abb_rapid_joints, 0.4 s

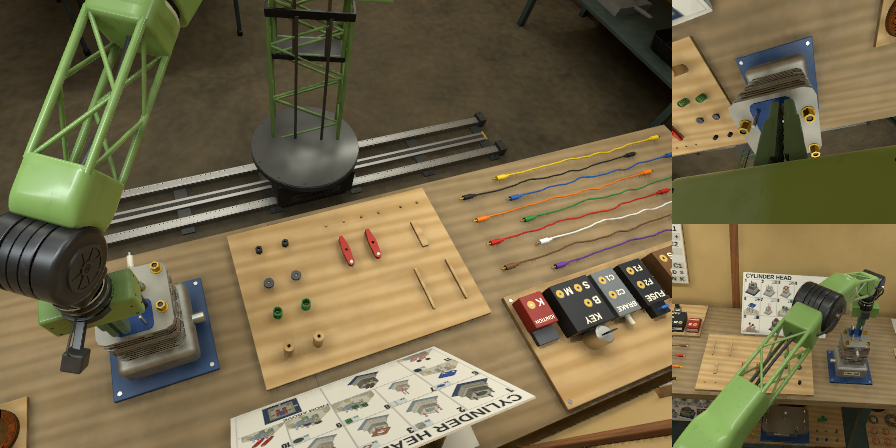R joints 16 69 44 0 67 -34, 1120 -302 194, 0 0 -100, 30 -95 0, 4. Torso joints 853. Base. Camera 1339 -40 864, -53 9 -85, 4 100 9
MoveAbsJ [15.9,69.2,44.1,0.1,66.7,-33.7], vmax, fine, tool0;
g_MoveTo 3.9;
Set_torso [852.6];
Set_base [0.0,0.0,0.0];

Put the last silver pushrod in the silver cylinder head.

MoveAbsJ [15.9,69.3,44.1,0.1,66.6,-33.7], vmax, fine, tool0;
g_MoveTo 17.9;
Set_base [0.1,-0.1,0.0];
